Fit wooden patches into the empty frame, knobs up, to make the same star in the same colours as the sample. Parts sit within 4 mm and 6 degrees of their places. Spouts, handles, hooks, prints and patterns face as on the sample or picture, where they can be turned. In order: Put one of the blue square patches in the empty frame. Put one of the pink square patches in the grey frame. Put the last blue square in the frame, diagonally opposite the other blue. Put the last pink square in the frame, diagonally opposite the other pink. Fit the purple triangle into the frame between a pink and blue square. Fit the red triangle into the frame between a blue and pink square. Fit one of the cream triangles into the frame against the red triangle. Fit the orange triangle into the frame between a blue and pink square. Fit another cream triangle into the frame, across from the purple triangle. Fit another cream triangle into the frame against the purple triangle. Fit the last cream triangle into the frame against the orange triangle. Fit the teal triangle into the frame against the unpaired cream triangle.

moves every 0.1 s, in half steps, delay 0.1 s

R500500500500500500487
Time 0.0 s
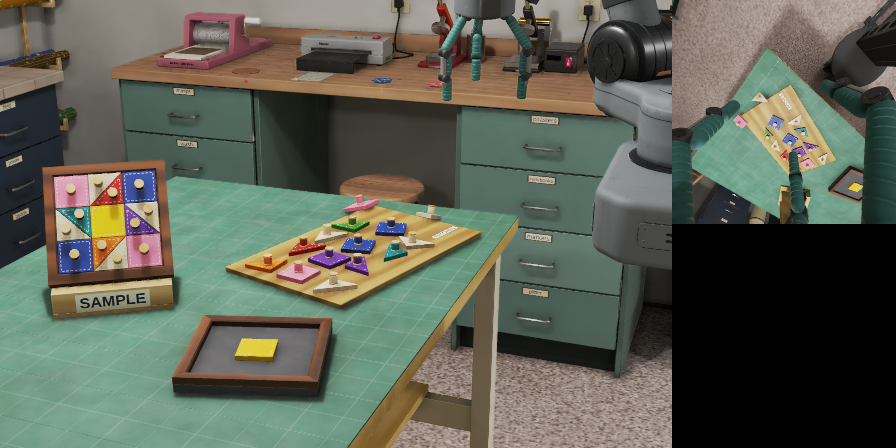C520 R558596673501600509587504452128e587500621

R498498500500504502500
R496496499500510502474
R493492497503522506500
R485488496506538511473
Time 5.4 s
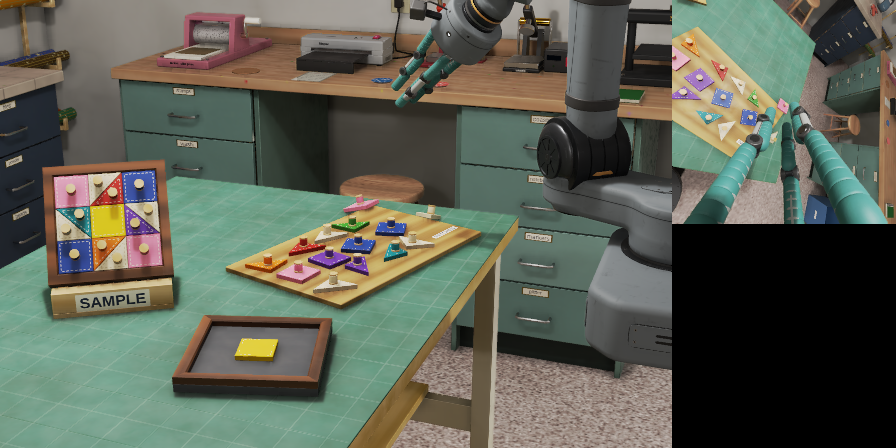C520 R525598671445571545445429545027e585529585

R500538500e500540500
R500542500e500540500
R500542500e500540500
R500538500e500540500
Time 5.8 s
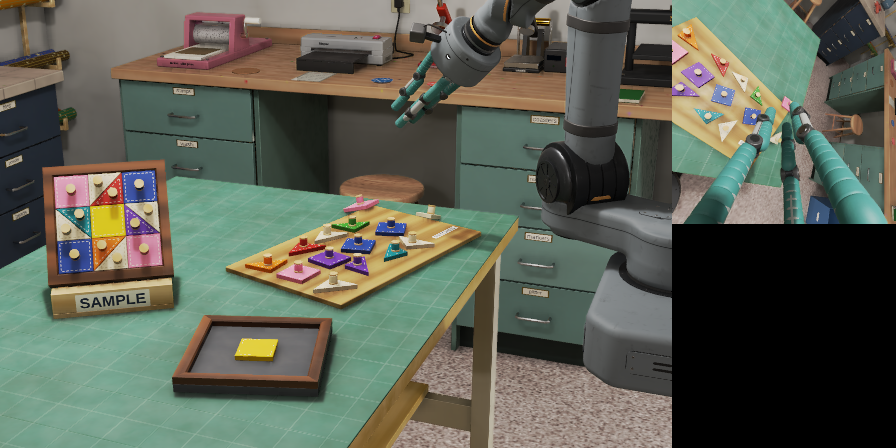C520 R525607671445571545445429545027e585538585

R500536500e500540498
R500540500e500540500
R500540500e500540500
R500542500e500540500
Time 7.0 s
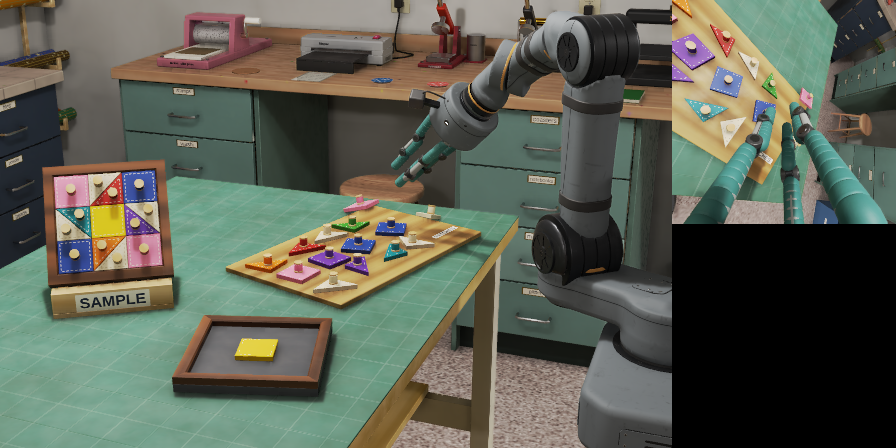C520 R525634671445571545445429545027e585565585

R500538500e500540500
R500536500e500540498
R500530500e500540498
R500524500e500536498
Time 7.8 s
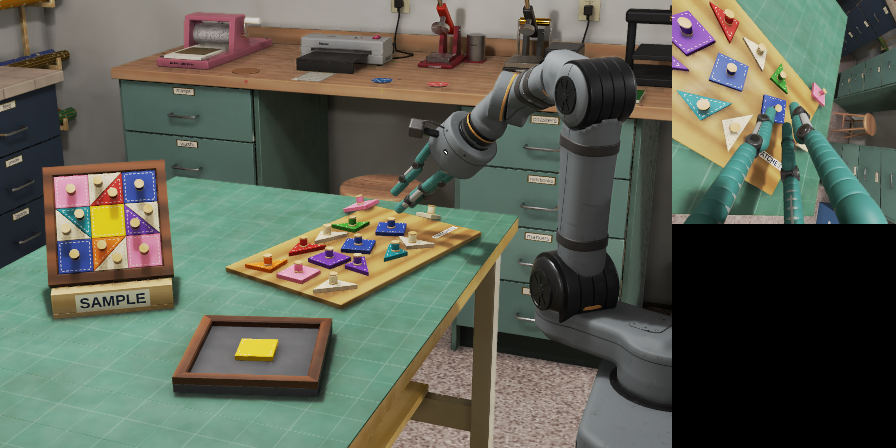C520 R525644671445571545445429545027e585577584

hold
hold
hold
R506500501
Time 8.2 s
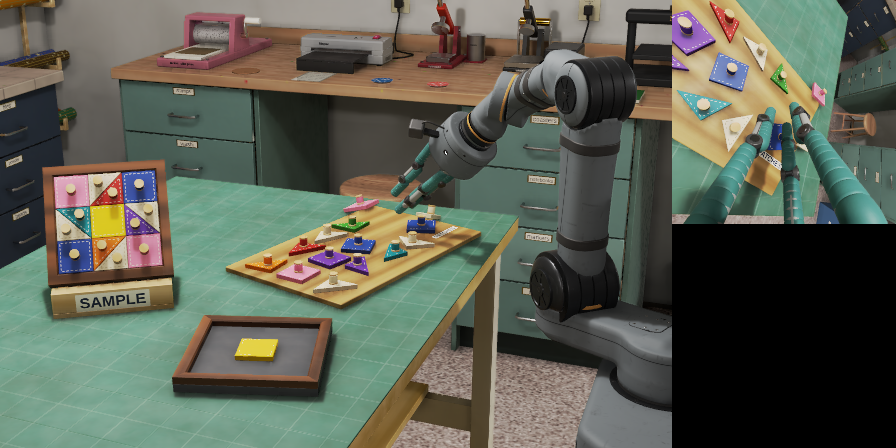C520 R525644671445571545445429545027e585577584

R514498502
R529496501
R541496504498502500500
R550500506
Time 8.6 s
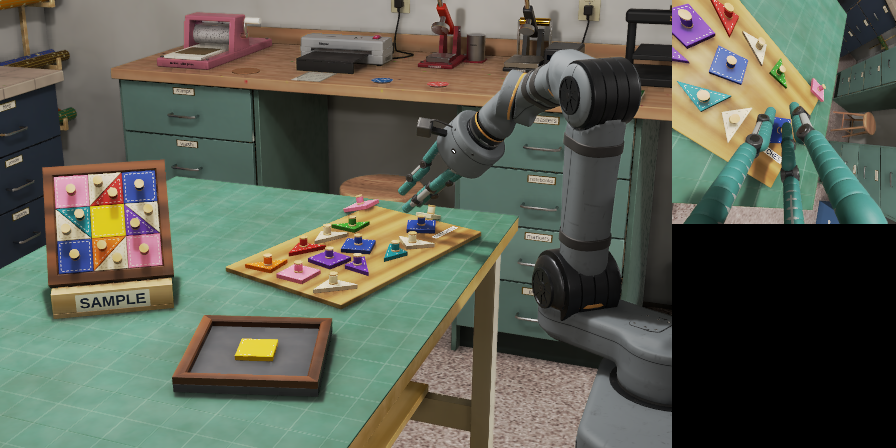C520 R531643671445571545446429545027e587577584

R548502508500502498500
R534504509500502498500
R519506507
R507508507
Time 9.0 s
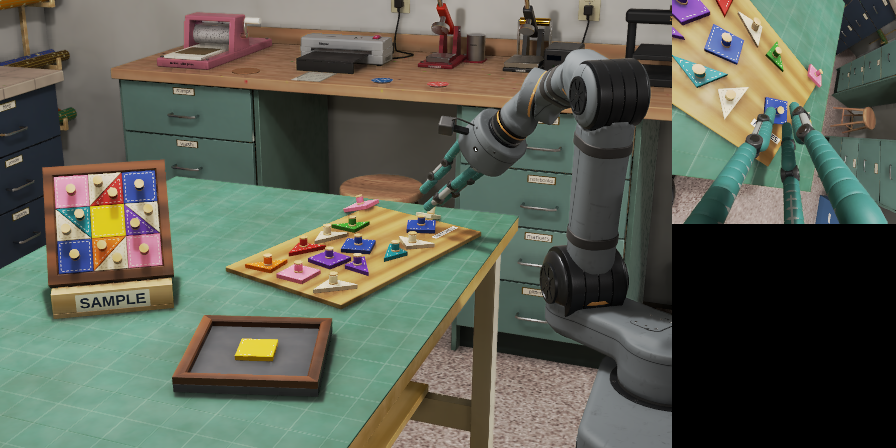C520 R539644673446571545446430546027e590577584

R501508506
R496506503
hold
hold
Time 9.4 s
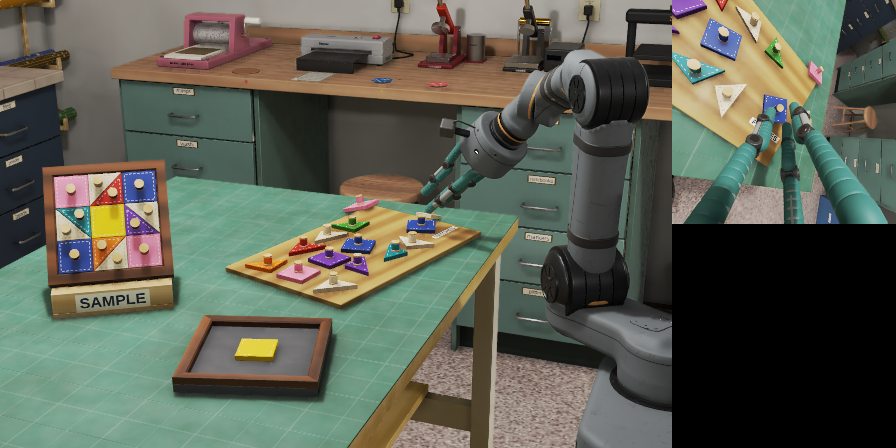C520 R539645674447571545446430546027e589577585

hold
R494506503
R489514506498502500500
R483522509
R482524511
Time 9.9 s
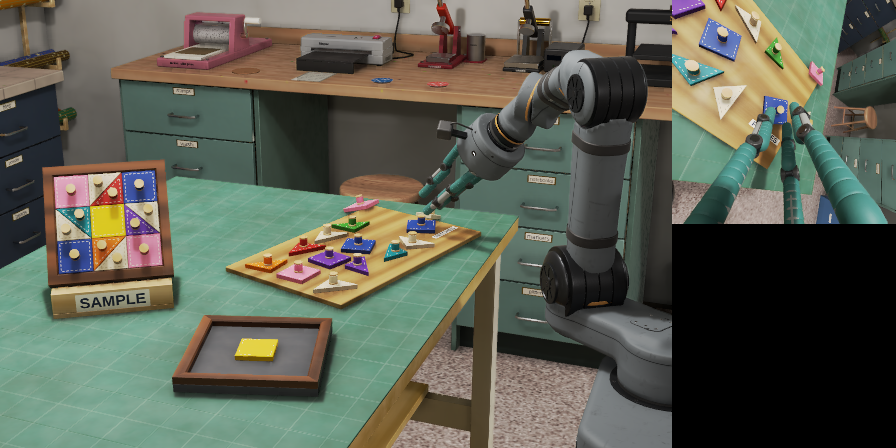C520 R537647675447572545446430547027e588577587

R483520511
R487516510
R491510508
R495506505
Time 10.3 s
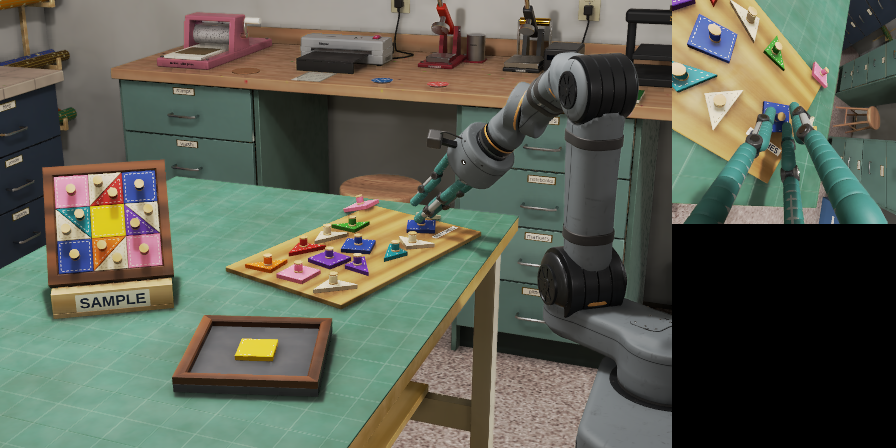C520 R534651677447572545446431547027e587577591

R498502502
hold
hold
R500500500
R500500500500500502488
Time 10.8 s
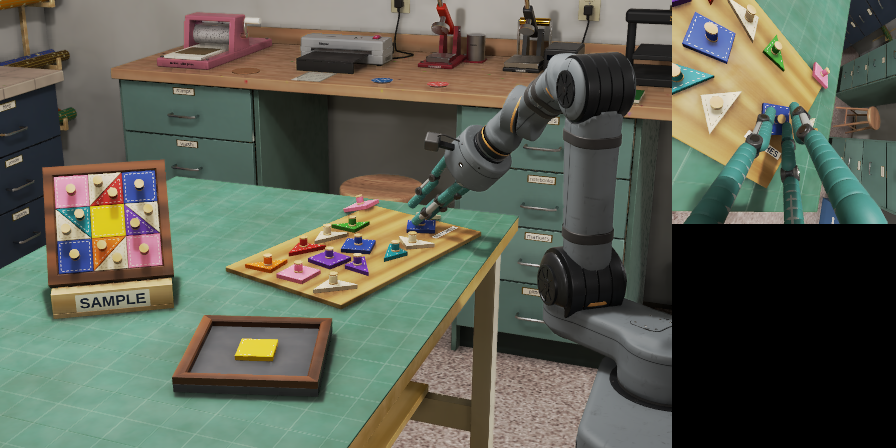C520 R533651677447572545446430547027e587577592

hold
R500500500500500500500
hold
hold
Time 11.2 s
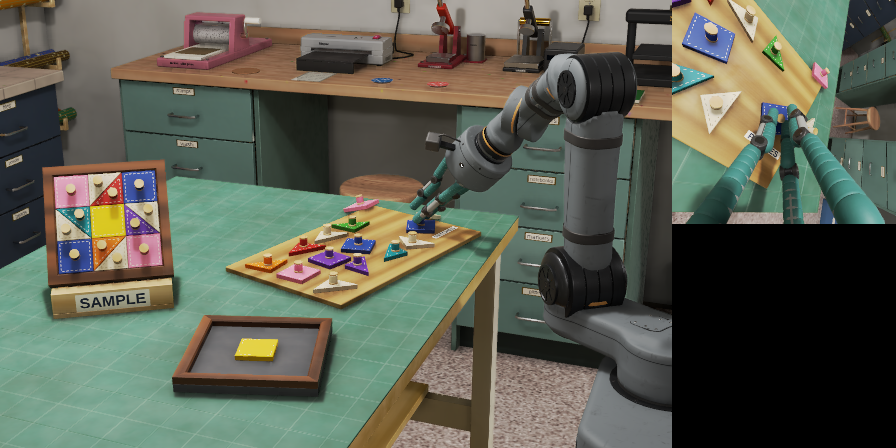C520 R533651677446571545446430547018e587577592

hold
R500494500500500500483
R500486500
R500474500
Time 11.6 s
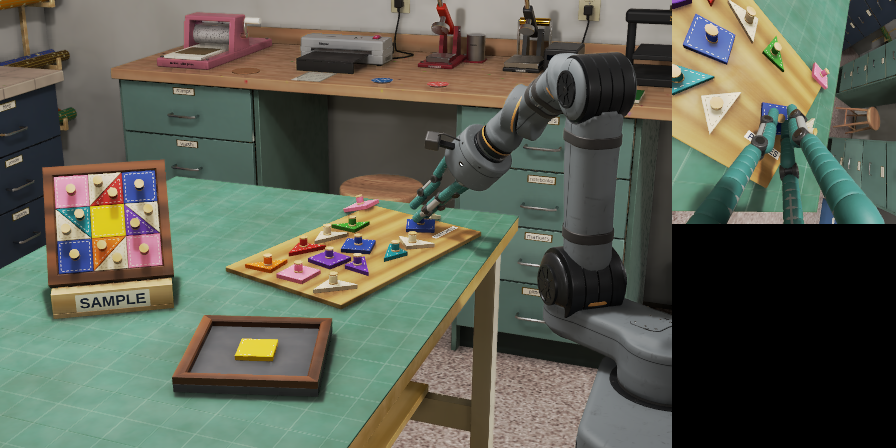C520 R533650677446571545446430547017e587577591

R497466494
R487466480
R472472462
R458482442
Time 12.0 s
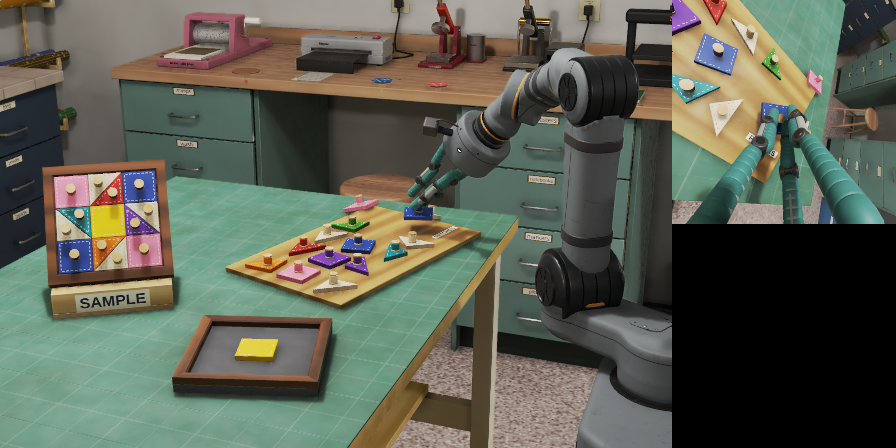C520 R531644674446571545446430547016e587577588

R447492425
R442498416500498500500
R440500414
R440498416
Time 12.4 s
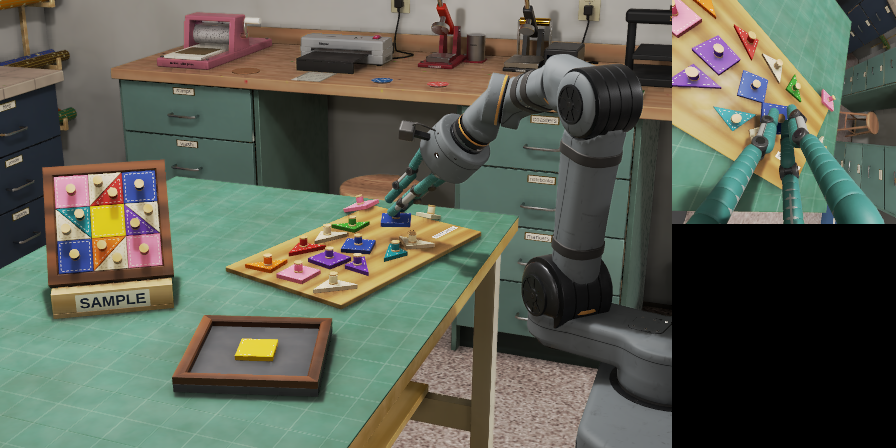C520 R518642656446571545446430547016e583578571

R440498414
R439498413
R442498414500498500500
R442498414
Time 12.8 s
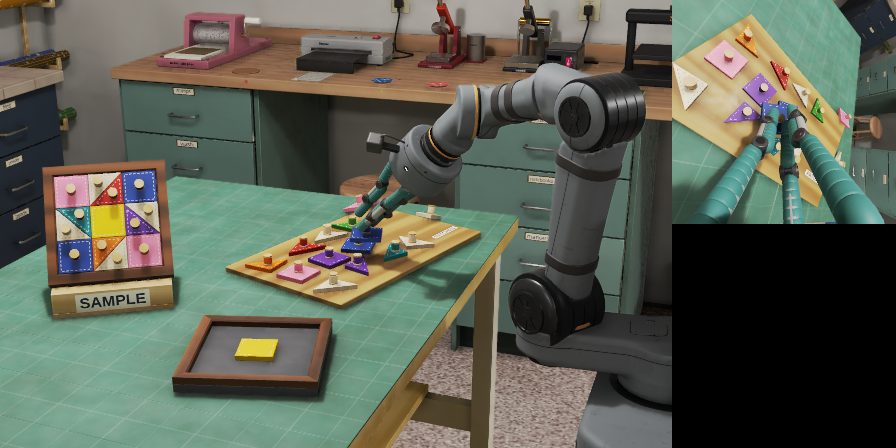C520 R505642637446571545446430546016e580578558

R440498414
R440498414
R439498413
R439498413500498502500
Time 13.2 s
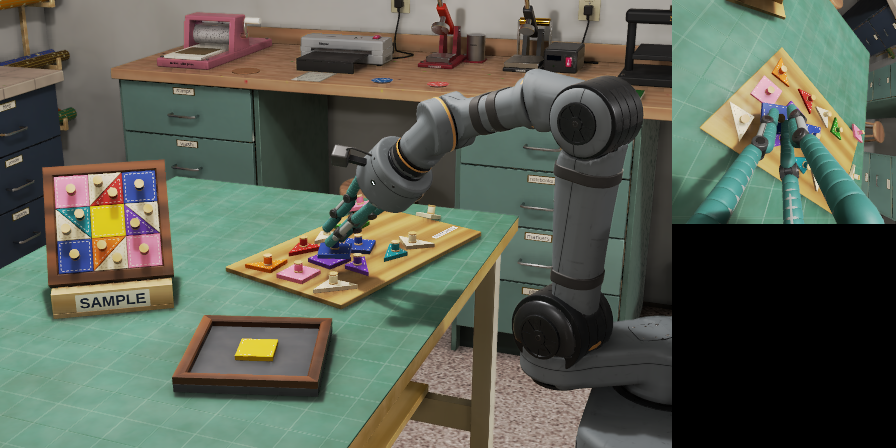C520 R492641618446571545445430546016e577577549

R439498413
R439498413
R439498411498498500500
R441500412
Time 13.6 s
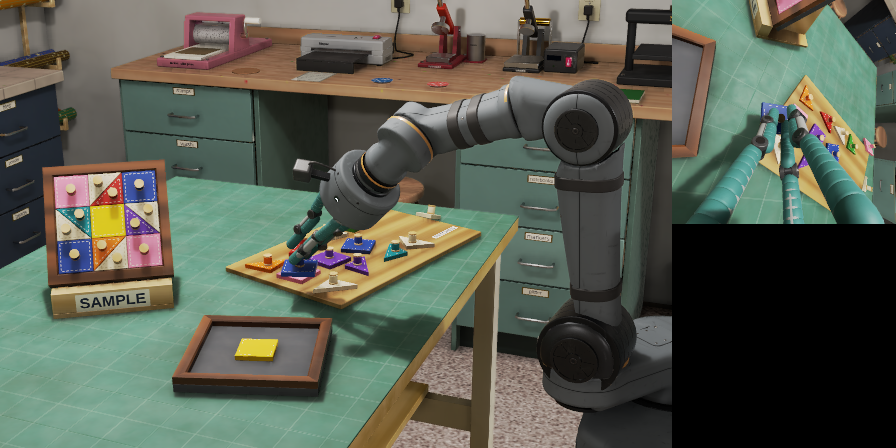C520 R481641601446571544445430545016e573577544

R441500412
R441500412
R442500416500498502500
R445502424
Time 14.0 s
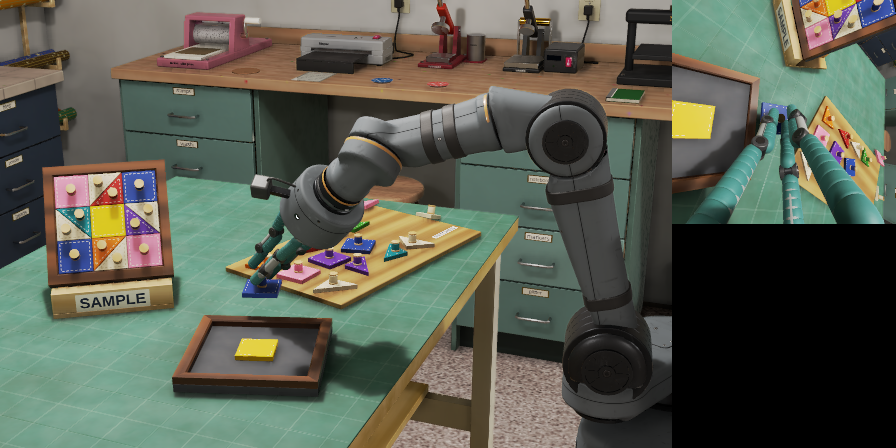C520 R467641580445571544445430545016e564579537

R455506436
R468508454
R481508471
R492508487
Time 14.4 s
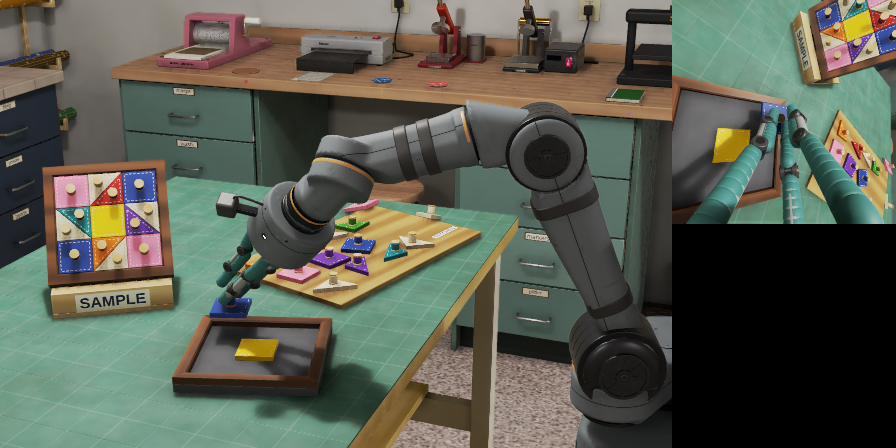C520 R460642570445571544445430545016e559581534

R497506496
R500504502
hold
R500502500
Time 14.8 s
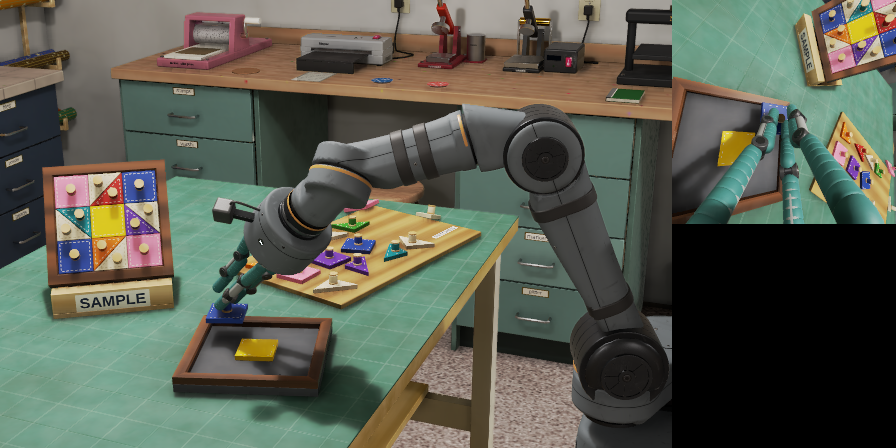C520 R459643569444571543445430545016e558582534

hold
R500500500
hold
R500500500
R498506500
R496514501500500498500
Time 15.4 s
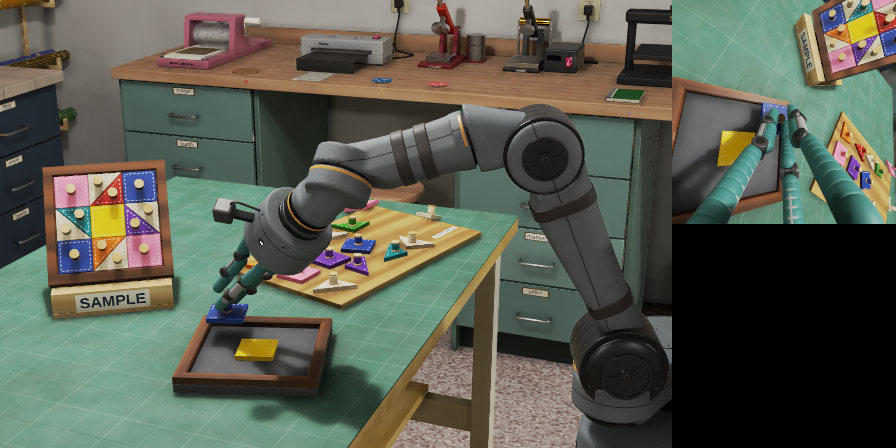C520 R459643569445571543445430545016e558582534

R498518500
R498520500
R500518500
R500516500
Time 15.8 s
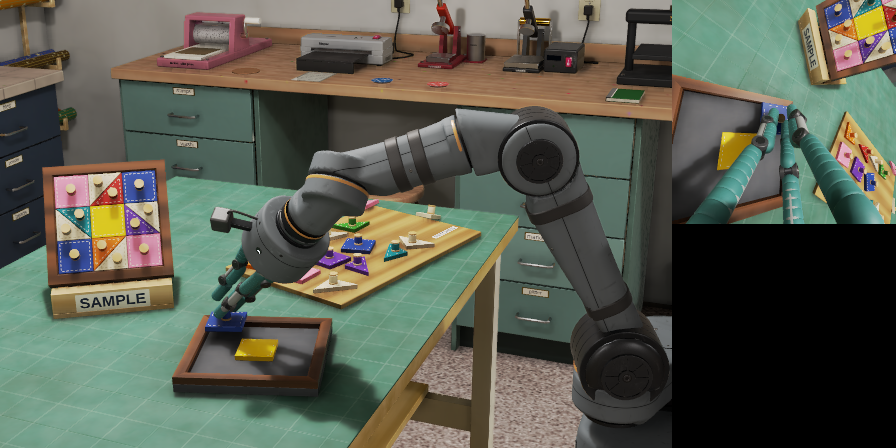C520 R459648569445572543444430545016e556583534

R498514500
R498512502
R500508502
hold
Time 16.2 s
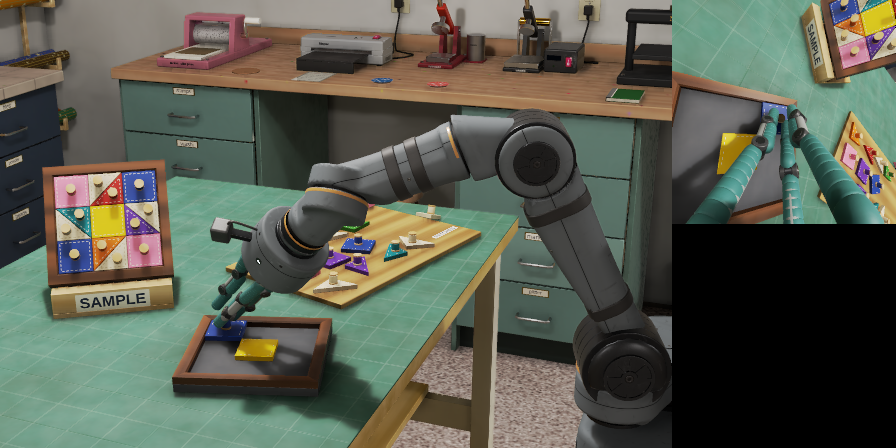C520 R458650569445572543444430545016e556583533

R498502500
hold
hold
R500502500500500500510
R500502500500500500506
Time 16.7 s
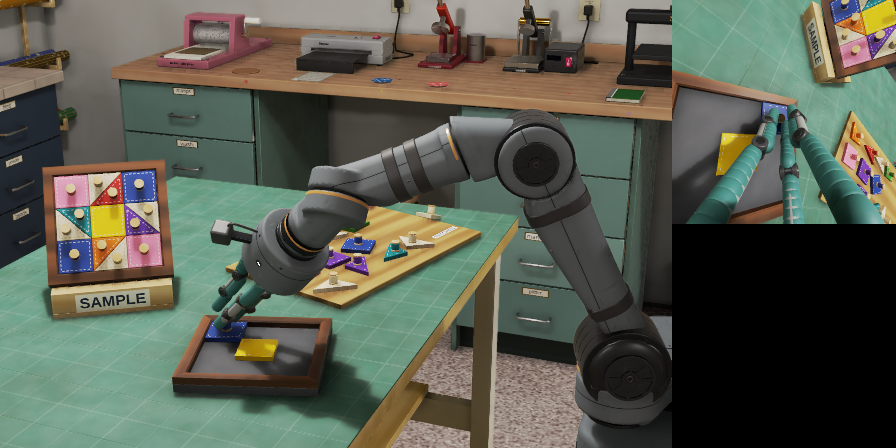C520 R458651569445571543445430545017e555583533

hold
hold
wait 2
R500494500
R500488500
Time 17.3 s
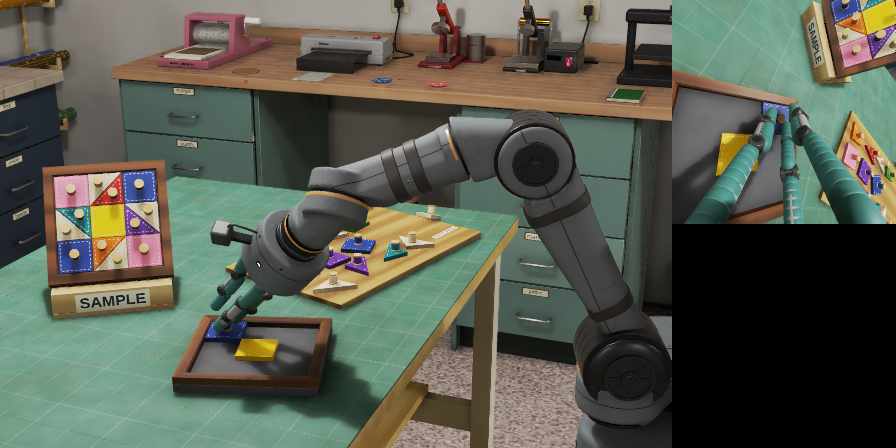C520 R458651569445572543445430545023e556583533

R500478502
R501472506
R508474523500502498500
R515480544500502498504
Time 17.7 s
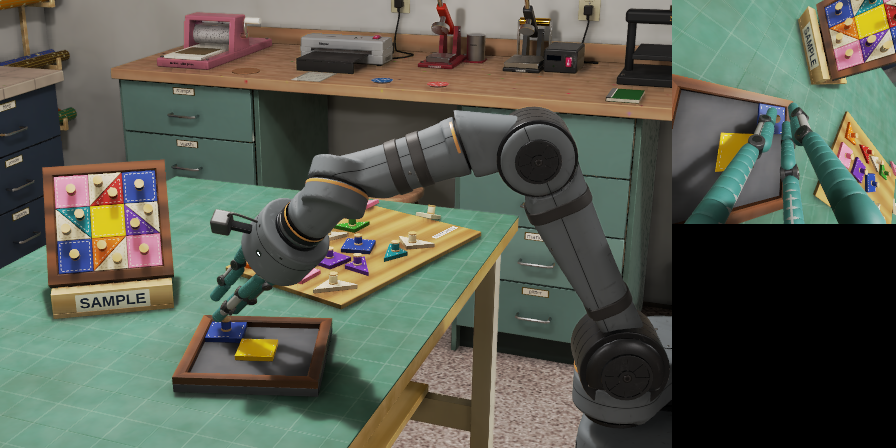C520 R459646570445572544445430545022e557582535

R525488569499502496500
R532494588499504496500
R536498596497506496500
R538500597497506494500
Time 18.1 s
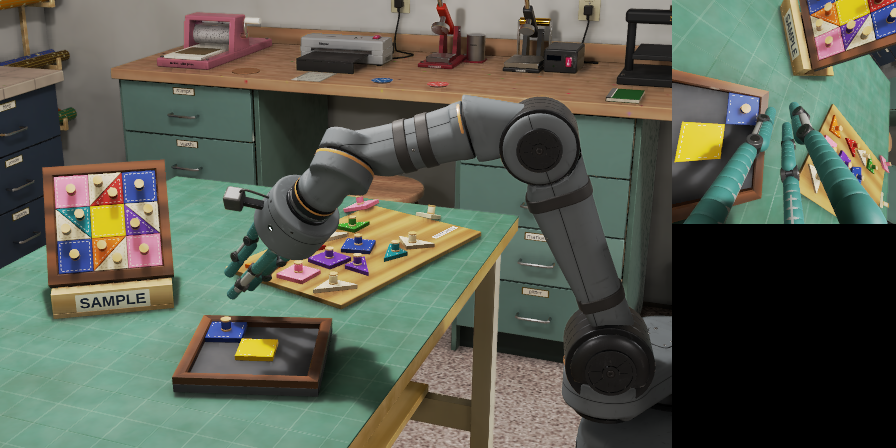C520 R464643586448573545444432547027e559580542

R538498599499504494500
R537498601499504496500
R537500601497504496500
R539498601497506494500
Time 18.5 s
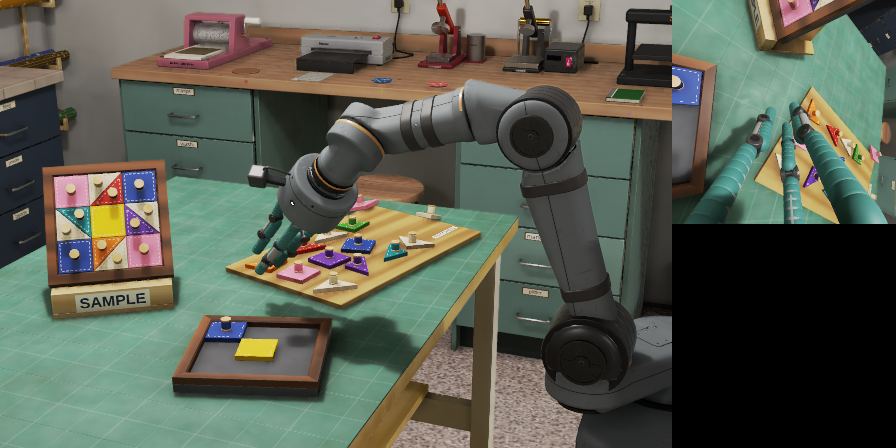C520 R472643608452576545443435550027e560579552

R538498599497506494500
R536498598499504496500
R536500598499504496500
R538500599497504494500
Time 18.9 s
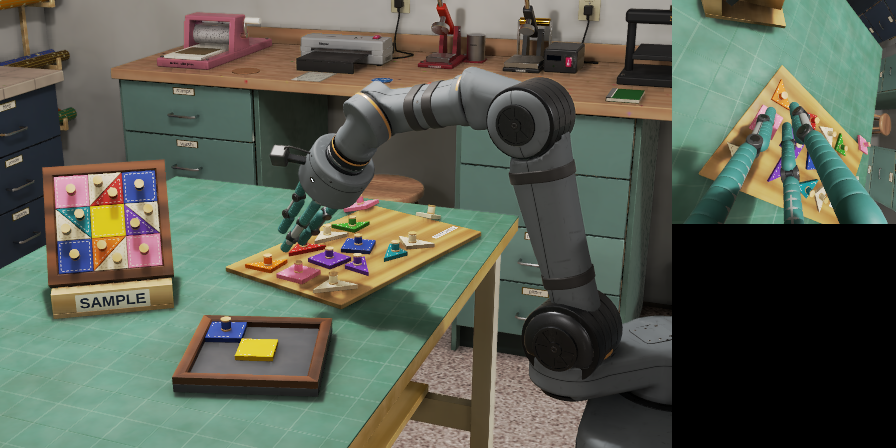C520 R479643627456578545443437553026e559579560

R539500601497504494500
R536498600499506496500
R536498600499506496500
R538498597497504496500
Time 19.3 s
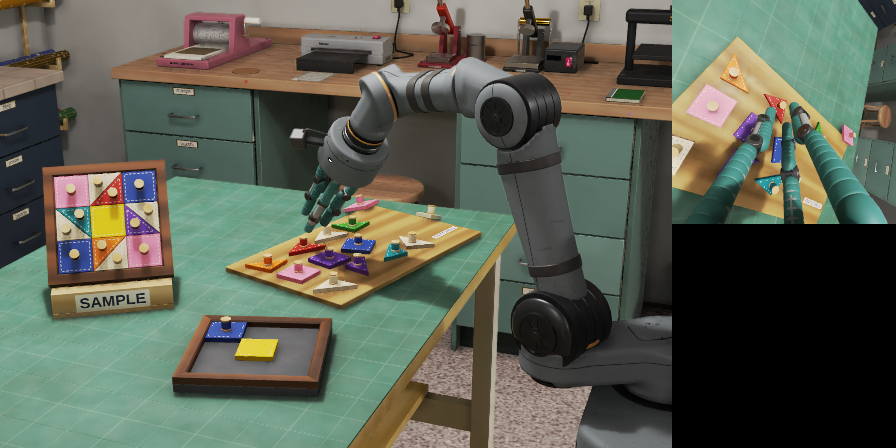C520 R488643652462581545442441556026e556581578

R539500601497504496500
R538500599497504496500
R536498598497504496500
R536498600500504498500
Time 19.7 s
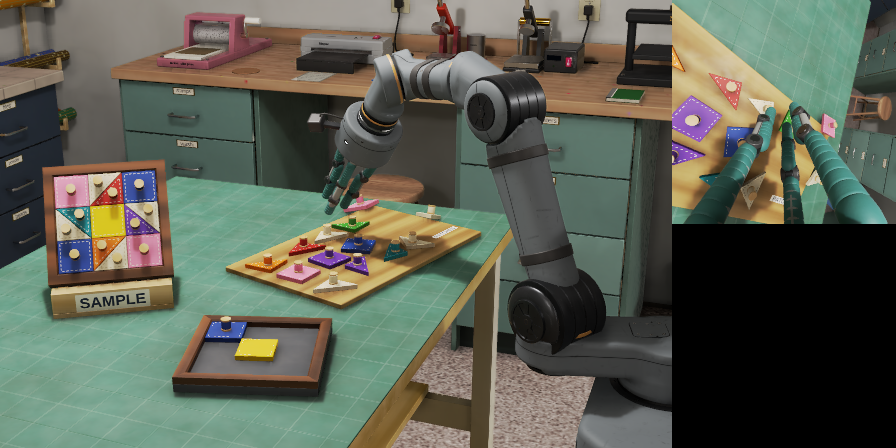C520 R497643674466583544442445560027e555584596

R539500601500504498500
R536502598497504496500
R531504590497504496500
R525508579500504498500
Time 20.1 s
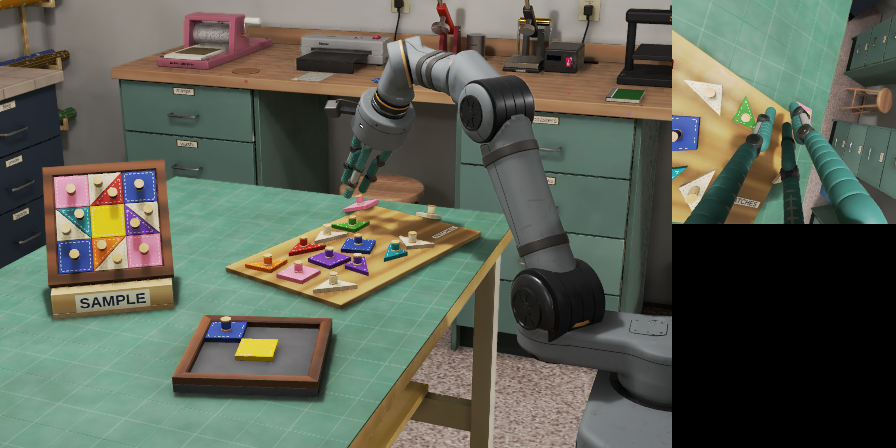C520 R503642693469585543442447562027e555589611

R515508558500502500500
R508508537
R501508520
R497506509
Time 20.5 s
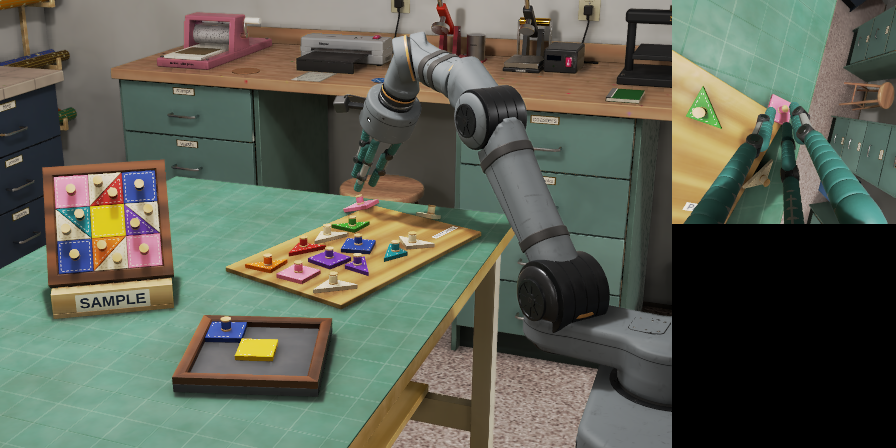C520 R507645707471586543443449564026e555596625

R498504502
R500502502
hold
hold
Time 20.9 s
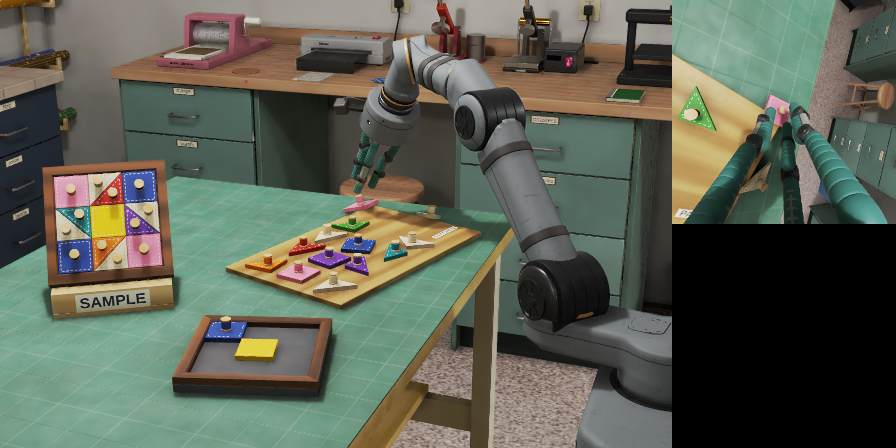C520 R507646707471585543443448564026e555596625

hold
R497506505500502500500
R495514509
R492520513
R492524513
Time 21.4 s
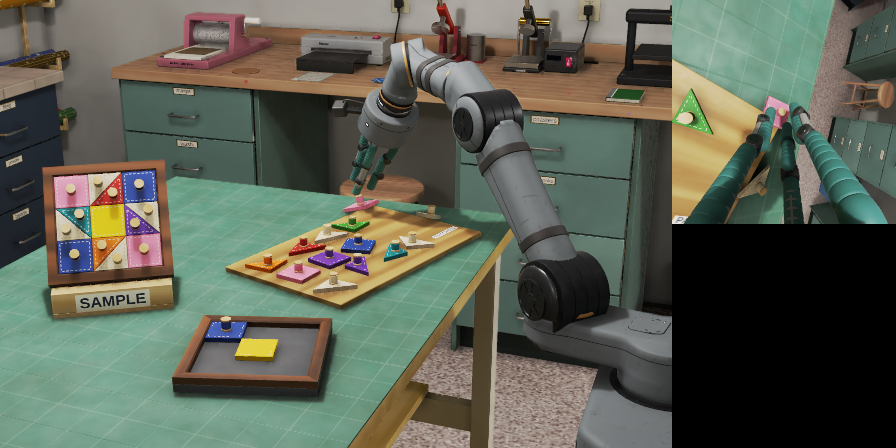C520 R506648709471585543443448564027e554597627

R494522511
R493518509
R495512507
R497508505
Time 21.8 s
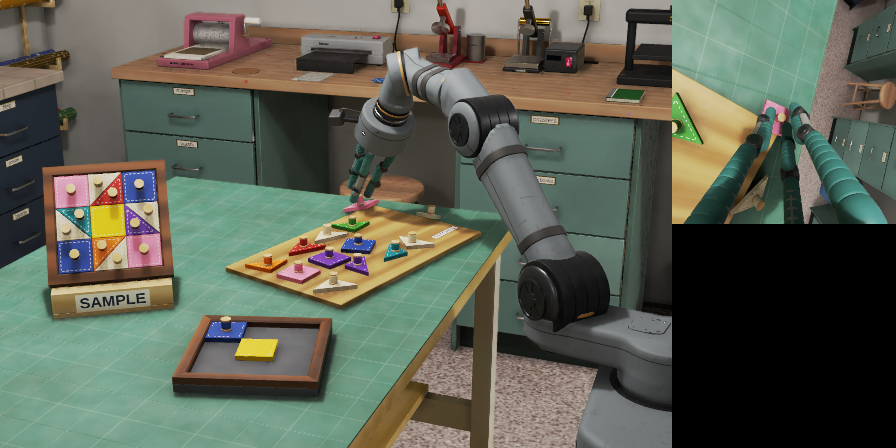C520 R505652711471586543443449564027e553600628

hold
hold
hold
R500500500500500498489
hold
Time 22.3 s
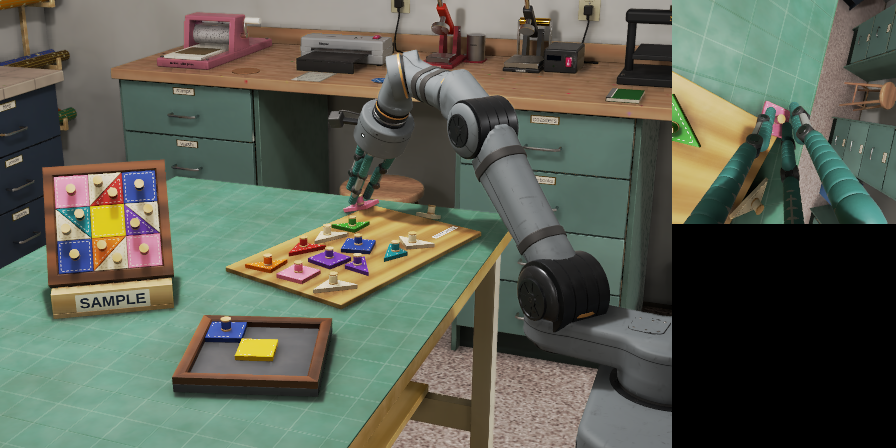C520 R505653711472586543443449564026e553600629

hold
hold
hold
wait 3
R500492500500500500483
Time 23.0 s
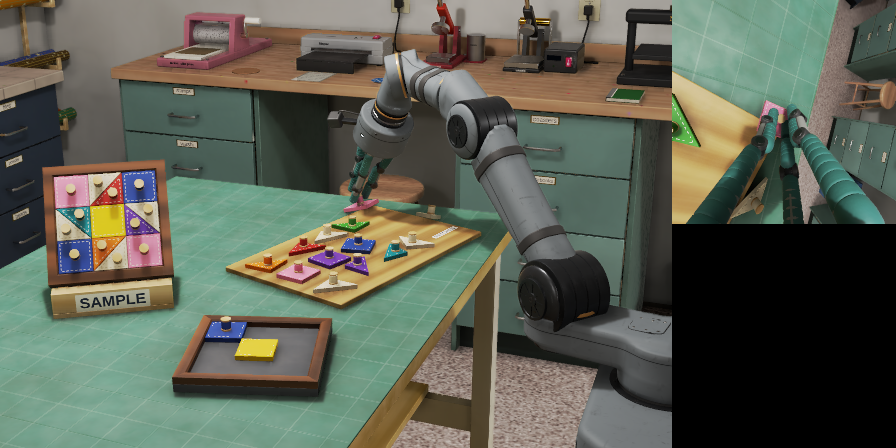C520 R505653711472586543443449564017e553600629

R500484500
R500470500
R500460498
R502462498
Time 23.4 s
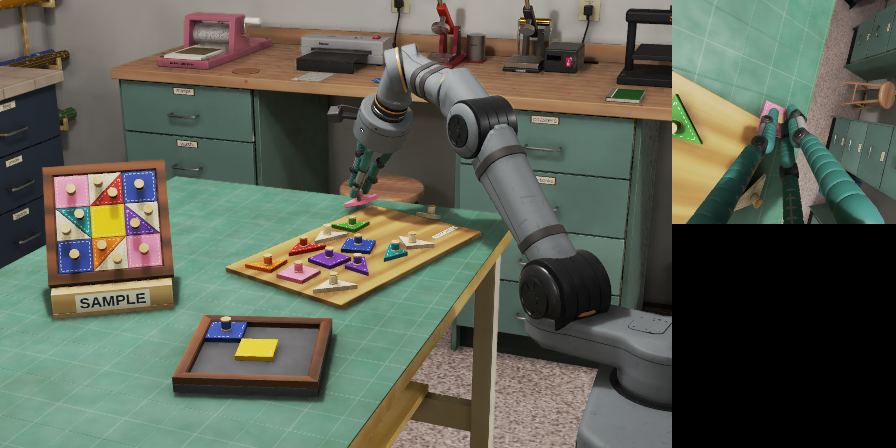C520 R505648711472586543443449564017e553600631

R499470494
R494484477502498502500
R491494455503496504500
R488494427503494504500
